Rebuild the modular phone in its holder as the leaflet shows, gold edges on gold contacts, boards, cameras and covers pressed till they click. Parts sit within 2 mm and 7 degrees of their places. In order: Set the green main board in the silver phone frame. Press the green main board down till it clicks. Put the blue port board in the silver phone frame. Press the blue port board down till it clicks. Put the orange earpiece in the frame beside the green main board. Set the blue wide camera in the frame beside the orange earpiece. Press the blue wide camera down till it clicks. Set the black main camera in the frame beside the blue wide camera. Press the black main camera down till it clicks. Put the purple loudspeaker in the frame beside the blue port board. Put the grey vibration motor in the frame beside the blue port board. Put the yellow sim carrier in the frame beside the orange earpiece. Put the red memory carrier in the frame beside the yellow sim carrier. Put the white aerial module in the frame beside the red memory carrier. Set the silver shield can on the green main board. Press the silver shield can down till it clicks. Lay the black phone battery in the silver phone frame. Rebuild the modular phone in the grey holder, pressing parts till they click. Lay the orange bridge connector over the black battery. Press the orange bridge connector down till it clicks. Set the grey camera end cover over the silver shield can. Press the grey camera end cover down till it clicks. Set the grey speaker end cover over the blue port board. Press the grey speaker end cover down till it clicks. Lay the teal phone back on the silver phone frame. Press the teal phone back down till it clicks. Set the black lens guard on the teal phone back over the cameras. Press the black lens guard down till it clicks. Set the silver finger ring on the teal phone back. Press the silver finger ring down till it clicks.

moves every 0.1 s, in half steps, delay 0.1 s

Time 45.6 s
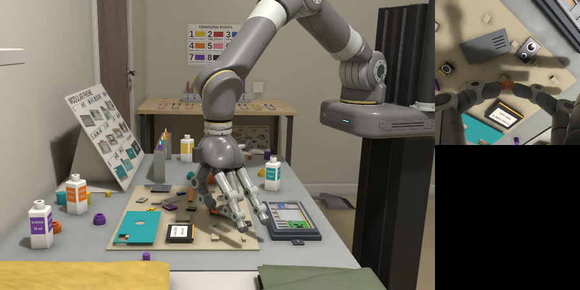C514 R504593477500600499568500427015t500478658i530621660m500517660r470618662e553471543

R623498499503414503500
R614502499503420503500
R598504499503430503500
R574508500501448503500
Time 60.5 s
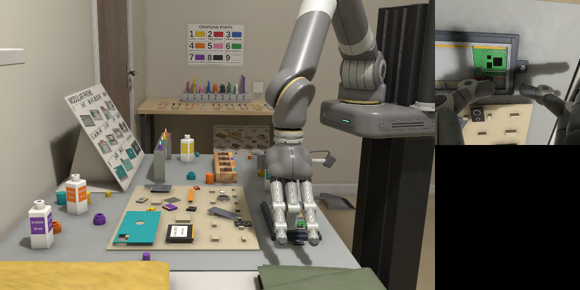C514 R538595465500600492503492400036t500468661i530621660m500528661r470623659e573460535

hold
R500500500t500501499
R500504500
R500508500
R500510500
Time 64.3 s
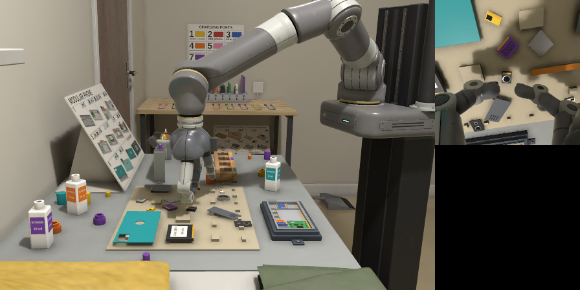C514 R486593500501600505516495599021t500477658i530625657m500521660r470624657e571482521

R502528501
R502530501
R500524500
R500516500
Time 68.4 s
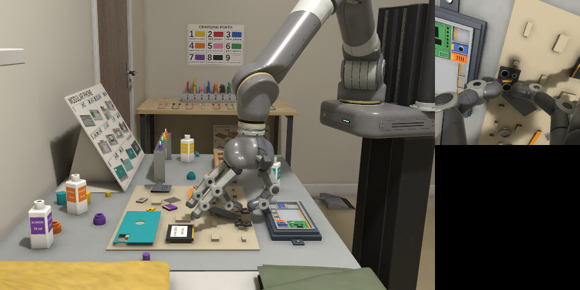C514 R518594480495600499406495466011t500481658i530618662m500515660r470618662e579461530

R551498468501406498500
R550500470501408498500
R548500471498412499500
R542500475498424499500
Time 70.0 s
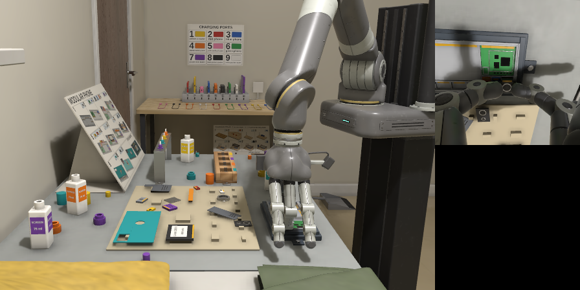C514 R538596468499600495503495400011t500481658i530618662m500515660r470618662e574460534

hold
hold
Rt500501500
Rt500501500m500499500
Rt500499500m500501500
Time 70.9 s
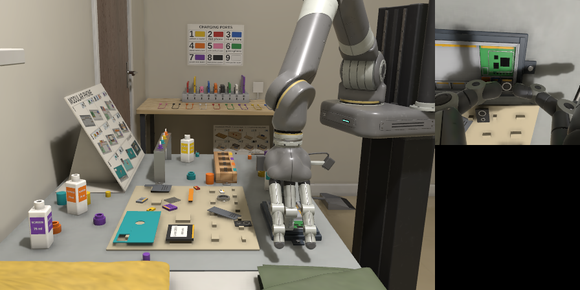C514 R538597468499600495503495400015t500479658i530618662m500518660r470618662e574460534

Ri500505496r500505496
Ri500503497
R500498500i500503497r500502498
R500494500
R499488502i500504496
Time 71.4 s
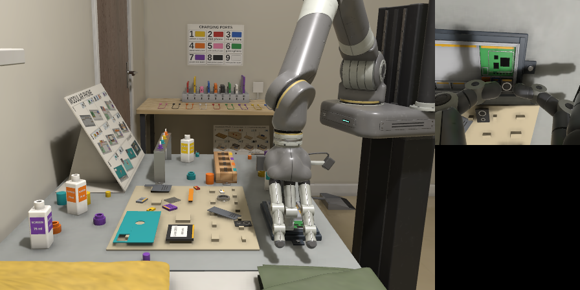C514 R538597468500600495503495400017t500479658i530622660m500519661r470623658e574460534

R499484502
R500488500
hold
hold
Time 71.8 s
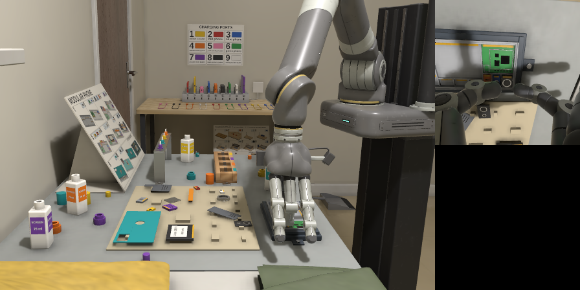C514 R538594468499600495503495400017t500478658i530622660m500519661r470624657e575459535

hold
R496484498500512500500t500496500m500504500
R494468493498528499500t500490501m500511500
R489470486497554501500t500490500
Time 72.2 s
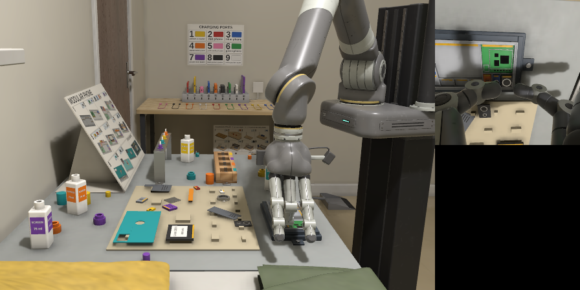C514 R537593468499600495499495400018t500478658i530622660m500519661r470624657e575458535

R484486482497576501500
R483506479496580500500
R486518483496570500500e527522468
R490528489497546501500e519524471
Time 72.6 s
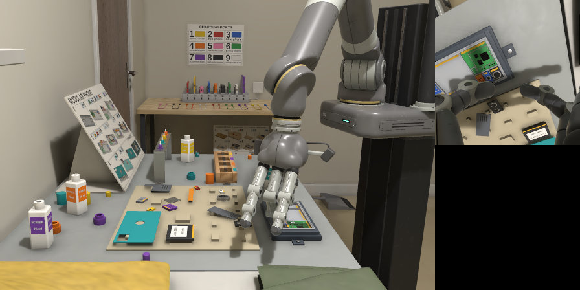C514 R534589464496600494451493413037t500469658i530622660m500530661r470624657e580458532

R494530493499524502500
R496526498
R499518502
R502516501
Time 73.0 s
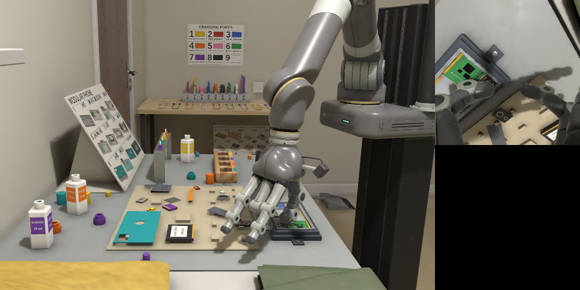C514 R532596462494600494432492427038t500468658i530622660m500530661r470624657e582464527

R500520500500500500500
R500530500
R498534499
R499532497t500499504
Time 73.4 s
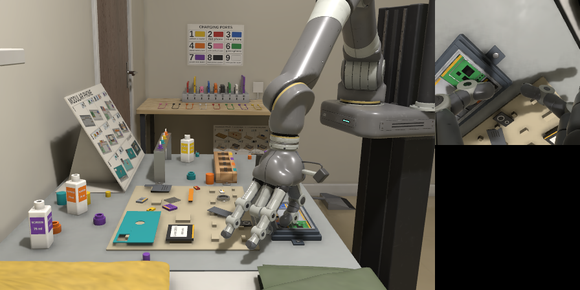C514 R533598463495600494431492428037t500469655i530622660m500530661r470624657e582465526

R499526497t500498506
R499504497t500498507
R497484497t500498508
R498484499t500498507
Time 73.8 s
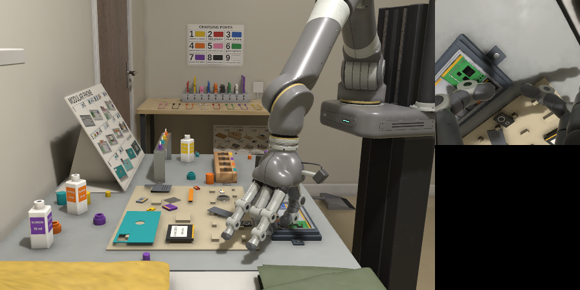C514 R533597463495600495432493427037t500469655i530622660m500530661r470624657e581465526

R500490500t500499503
Rt500501498
R500498500
Rt500501497
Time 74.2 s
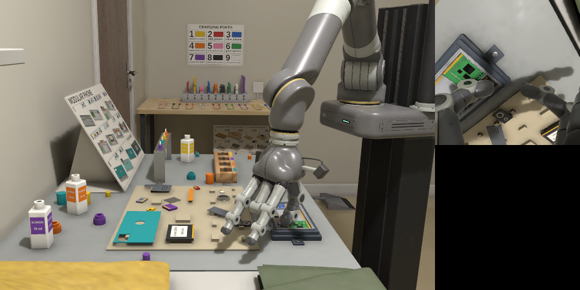C514 R533595462494600494432492427039t500467661i530622660m500530661r470624657e582463527

hold
R500502500
R500506500
R500508500
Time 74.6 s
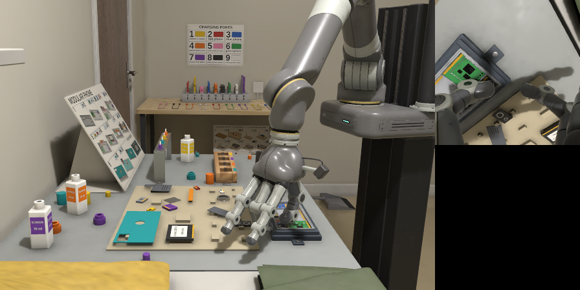C514 R533595462494600494432492427038t500469658i530622660m500530661r470624657e582463527

R500508500
R500506500
hold
hold
R497480503500498500500t500501500i500503497m500497499
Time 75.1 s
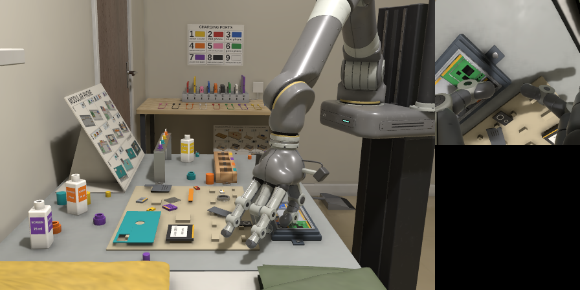C514 R533597462494600494432492427038t500469658i530622660m500530661r470624657e582464527

R487454510500492500500t500504499i500500499m500491497r500496504
R463436525500474500500t500509497i500497503m500485494r500493506
R435438544501454498500t500510496i500494505m500484493r500493506
R412450558503440497500t500499501i500505496m500505502r500503497
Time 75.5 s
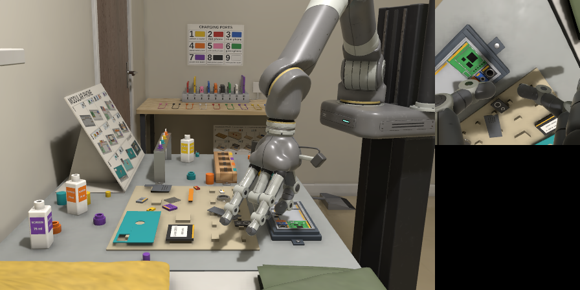C514 R529588465495600494439492421027t500472657i530618662m500522658r470622660e581459531

R400464565505432498500
R398478569505430498500i500505495
R395488570505428498500i500505496
R395500570504426500500i500505496
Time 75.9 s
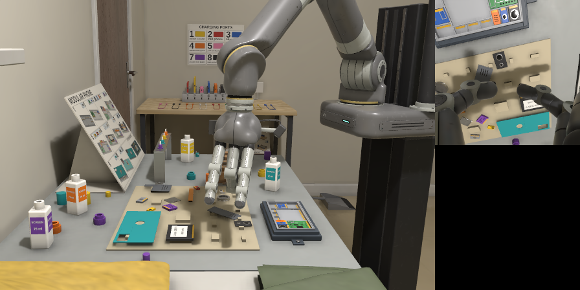C514 R506579481499600495491495401031t500472658i530620661m500526660r470624657e562459546

R396508568504428500500i500503497
R400520565504430502500i500503497
R406530561504434502500
R425540552504446502500
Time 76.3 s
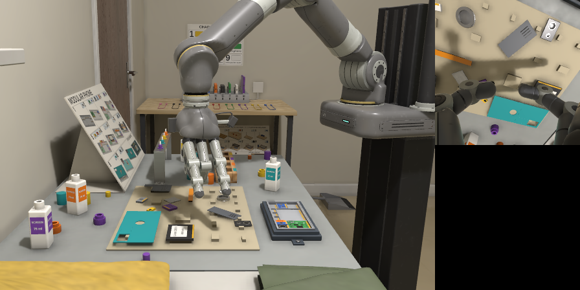C514 R484582496501600499545498410033t500471658i530624658m500527660r470625657e548468554

R445544537501460503500
R467542521501476503500
R484534511499490502500
R496520505
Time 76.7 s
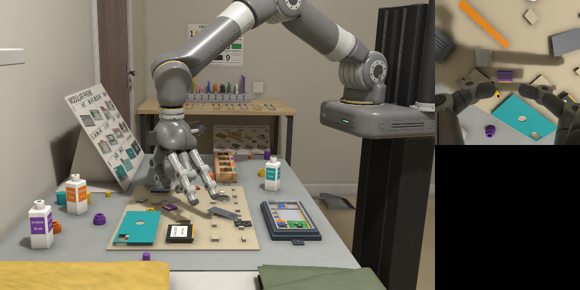C514 R473591503501600500566500425033t500471658i530624657m500527660r470625657e541475556

R499506502
hold
hold
R501514498
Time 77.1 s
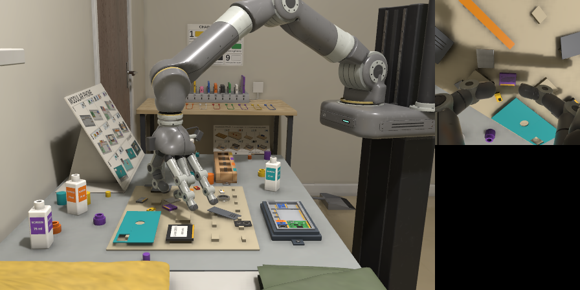C514 R473593503500600500567500425033t500471658i530624657m500527660r470625657e541475556

R501528498
R501532498
R500524500
R502516501
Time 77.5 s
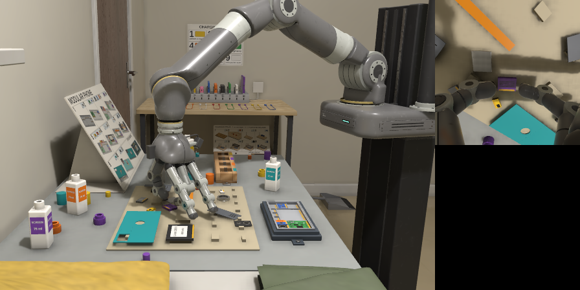C514 R473598503500600500566500425033t500471658i530624657m500527660r470625657e540478556

R500510500
R500506500
hold
hold
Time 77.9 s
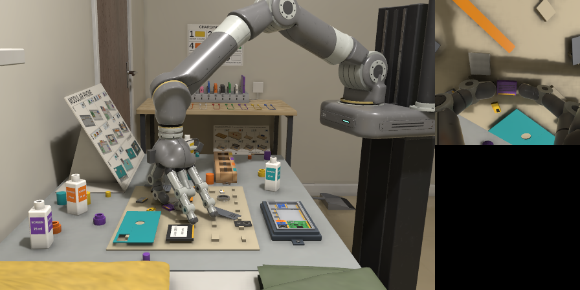C514 R473600503500600500566500425033t500471658i530624657m500527660r470625657e539480555

hold
Rt500505500m500495500
hold
Rt500505500
Rt500503500m500495500
R500500500t500503500m500495500
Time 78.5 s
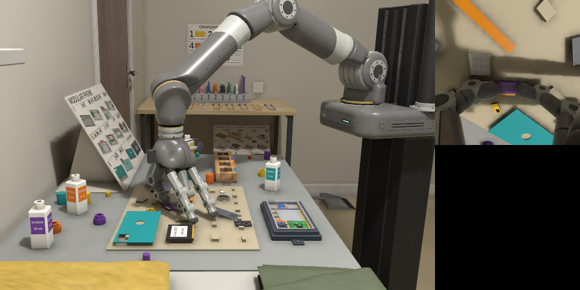C514 R473600503500600500566500425024t500475658i530624657m500522660r470625657e539479555

Rt500498499i500498501m500499499r500498502
Ri500496503r500496503
Ri500496504r500495504
Rt500501500m500498500r500496504
R500496500i500497503
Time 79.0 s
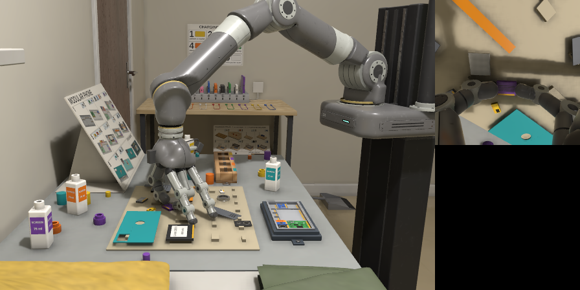C514 R473600503500600500566500425025t500473657i530622660m500521659r470620660e539480555

R500488500t500504501i500503497m500498501r500504496
R500482500t500501500i500503497m500499500r500503497
R500478500i500502498m500499499r500502498
R500474500i500498502r500502498
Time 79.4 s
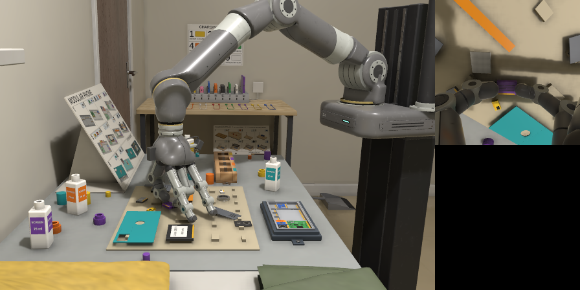C514 R473598503500600499567500425024t500475658i530622659m500522661r470620661e540478556

R502476501i500496503r500502498
Rt500502499i500496503m500498499r500502498
Ri500498501
Ri500499501r500503497
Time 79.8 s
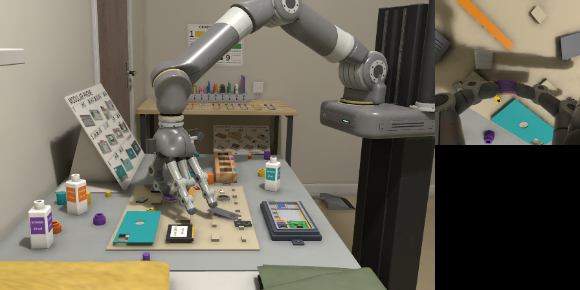C514 R473594503500600499567500425024t500474658i530618662m500521660r470617663e541476556

hold
R500486500
R500464500
R506436501500510500500e524462500
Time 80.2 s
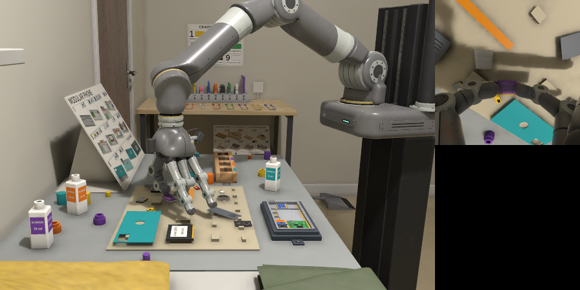C514 R473592503500600500567500425024t500474658i530618663m500521660r470616665e542474557

R517414501500524500500
R529402499500540500500
R539406500501556498500
R548418501501570498500
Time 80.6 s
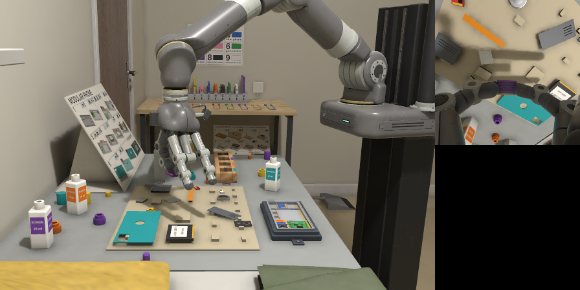C514 R478573503499600499548499412024t500474658i530618663m500521660r470615665e551461557

R555430500499580497500
R558442501498586499500
R561452500500590500500
R564464499501592498500
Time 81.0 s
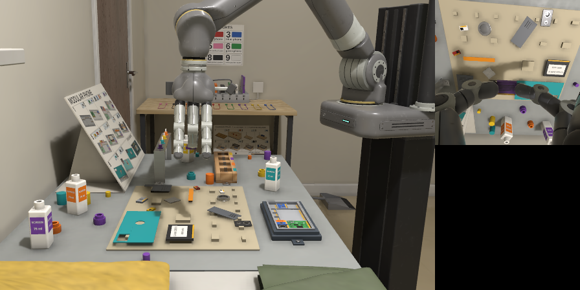C514 R488560503499600498496498400024t500474658i530618663m500521660r470615665e562451558

R564472499498592499500
R561480500500590500500
R561486500500590500500
R562492499500588500500
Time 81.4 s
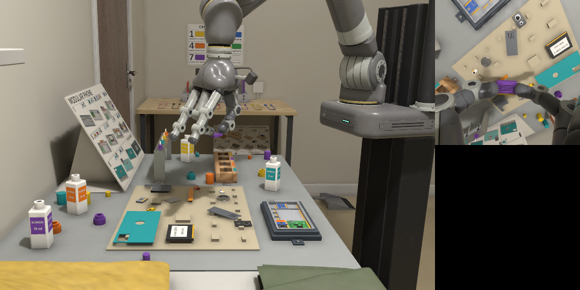C514 R502553503497600498432497427024t500474658i530618663m500521660r470615665e575442557

R561498500500588500500
R561502500502590501500
R561510500502588501500
R560514498501588503500
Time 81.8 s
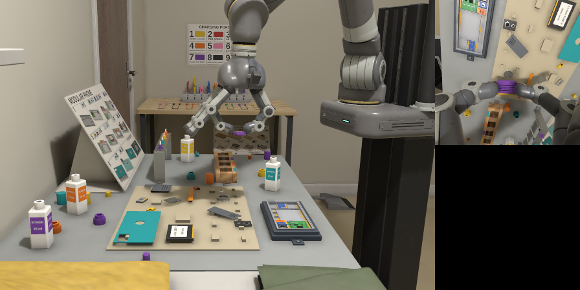C514 R515553503496600500401496487024t500474658i530618663m500521660r470615665e586437556

R559520500501590503500e545496482
R561526500502590501500e542500479
R562538499502588501500e536504477
R559546500502588501500e532508472
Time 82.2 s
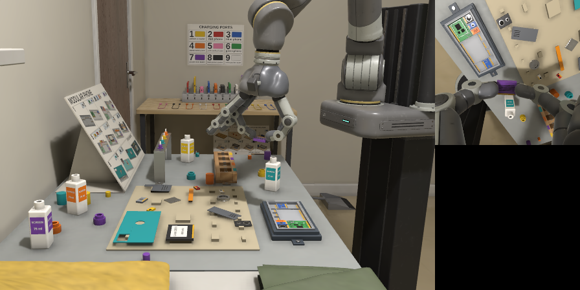C514 R528557502496600504415494552024t500474658i530618663m500521660r470615665e596436553

R557558499502584501500e529514464
R555570500502580501500e525522458
R546582500500568500500e518530453
R537590501500556500500e510536448
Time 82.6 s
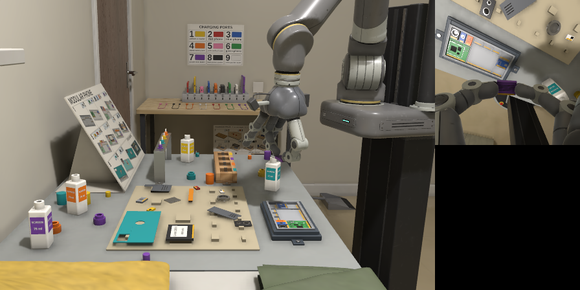C514 R541570502499600507464493593024t500474658i530618663m500521660r470615665e602439545

R526588500500540500500
R515580500500524500500
R508564501500512500500
R502546501
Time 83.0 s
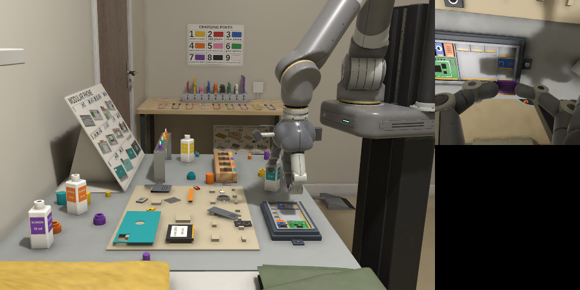C514 R547589502502600508496492600024t500474658i530618663m500521660r470615665e603448534

R500524500
R500508500
hold
hold
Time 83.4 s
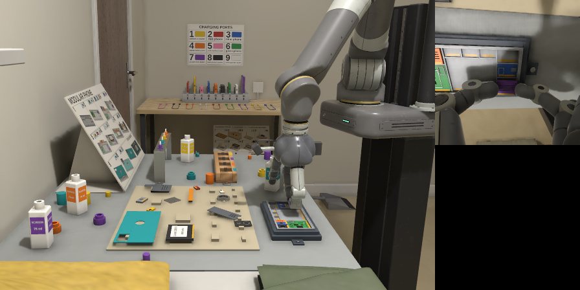C514 R548595502502600508497492600024t500474658i530618663m500521660r470615665e601451531

R500504500
R502508501
hold
R499504502
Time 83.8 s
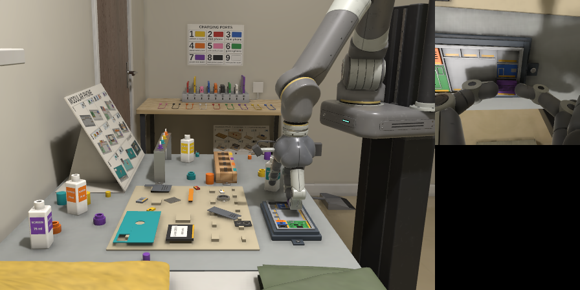C514 R548596502502600508497493600024t500474658i530618663m500521660r470615665e601452530

hold
hold
hold
Rt500501500m500499500r500503498
Rt500501500m500499500r500501500
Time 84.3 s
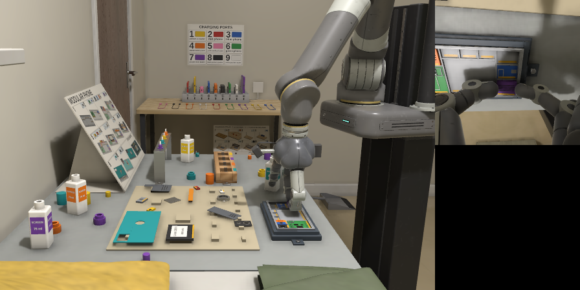C514 R548597502502600508497492600024t500474658i530618663m500521660r470615665e600452530

Rt500498500m500502500
Rt500497500m500503500
Rm500504500
Ri500503497r500505496
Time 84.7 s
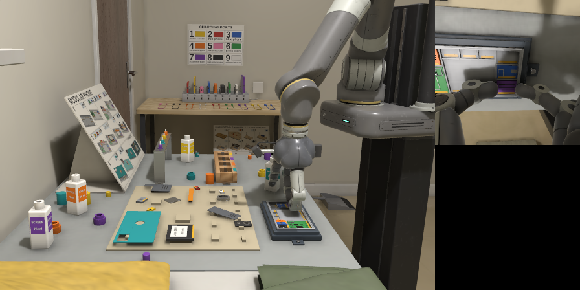C514 R548597502502600508497493600026t500473658i530618663m500523660r470615665e600452530

Ri500505496r500507494
hold
R500498500
R500496500
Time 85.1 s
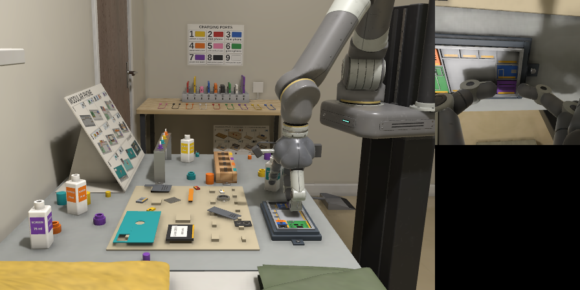C514 R548597502502600508497493600030t500472658i530623659m500525660r470619662e600452530

R500490500i500500499r500504497
R502484501t500501500i500501499r500505496
R502480501i500502498
R500478500r500503497
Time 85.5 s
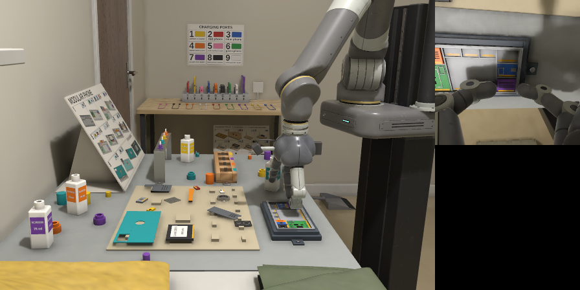C514 R548595502502600507497493600030t500472658i530622659m500525660r470622660e601451531

R500482500
R500492500
Rr500504496
hold
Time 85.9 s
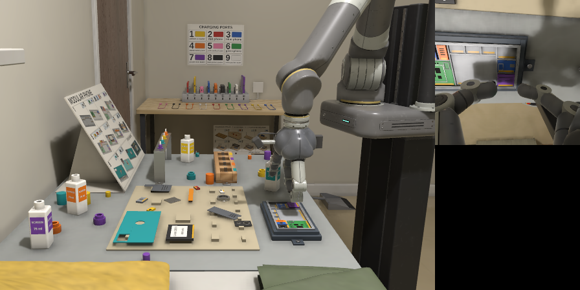C514 R548591502502600507497493600030t500472658i530624657m500525660r470621660e602449533

hold
R499476502500498500500t500501499m500498499r500503497
R496448500500494500500t500505498i500496503m500492497r500501499
R487420501500484500500t500501499i500501500m500498499r500503497
R477406503500468500500t500505498i500497503m500492497r500501499
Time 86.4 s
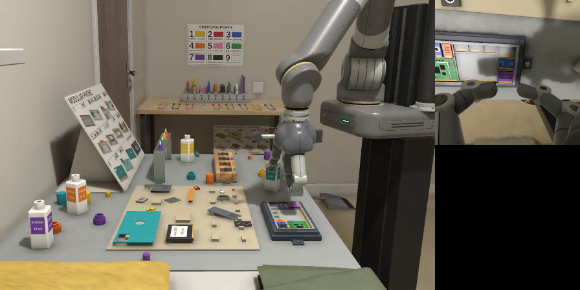C514 R547584502501600507493493600024t500474657i530622659m500521659r470621661e604444539

R461404505500450500500t500501501i500503498m500500502r500504496
R449412506502434501500t500502500i500499501m500496500r500503497
R440426509502422501500t500506498i500497503m500490497r500500499
R434438506503414499500t500501501i500501499m500502501r500503497
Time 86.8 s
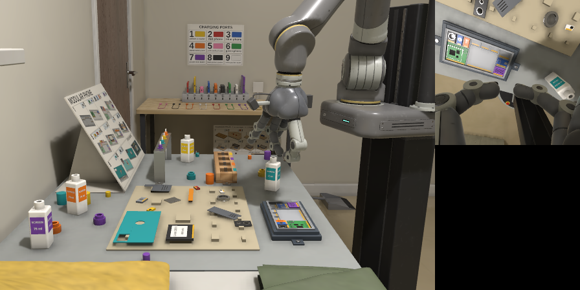C514 R538564503497600507453493588019t500476657i530623659m500518659r470619662e601437550

R431450509502412501500r500503497
R431460509500410500500r500504496
R434470511500412500500
R435476509499414502500t500499500
